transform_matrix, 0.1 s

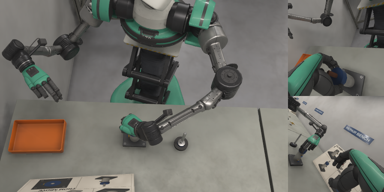R 529 -230 241, 28 50 -82, 39 72 58, 34, tips 15 23 124, 23 71 125, 7 72 125, -10 40 66, -22 39 60. L 515 73 108, -1 0 -100, 44 90 0, 41, tips 14 -18 124, 24 -74 125, 6 -74 125, -10 -40 62, -21 -39 56. Base. Camera 881 222 1163, -44 -13 -89, -31 95 1
right matrix: -0.877 0.387 0.284 0.529 0.480 0.720 0.502 -0.230 -0.010 0.576 -0.817 0.241; gripper: 0.034; thumb: 0.015 0.023 0.124; index: 0.023 0.071 0.125; middle: 0.007 0.072 0.125; ring: -0.010 0.040 0.066; little: -0.022 0.039 0.060
left matrix: -0.897 0.442 -0.010 0.515 0.442 0.897 0.000 0.073 0.009 -0.005 -1.000 0.108; gripper: 0.041; thumb: 0.014 -0.018 0.124; index: 0.024 -0.074 0.125; middle: 0.006 -0.074 0.125; ring: -0.010 -0.040 0.062; little: -0.021 -0.039 0.056
base: 0.000 0.000 0.000

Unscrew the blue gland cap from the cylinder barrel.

right matrix: -0.877 0.387 0.285 0.528 0.480 0.720 0.501 -0.231 -0.011 0.576 -0.818 0.241; middle: 0.007 0.071 0.125; ring: -0.010 0.041 0.066; little: -0.021 0.039 0.059
left matrix: -0.999 -0.035 -0.009 0.515 -0.035 0.999 -0.004 0.071 0.009 -0.004 -1.000 0.110; gripper: 0.026; thumb: 0.019 -0.063 0.107; index: 0.021 -0.049 0.118; middle: 0.005 -0.050 0.116; ring: -0.010 -0.040 0.060; little: -0.020 -0.040 0.054
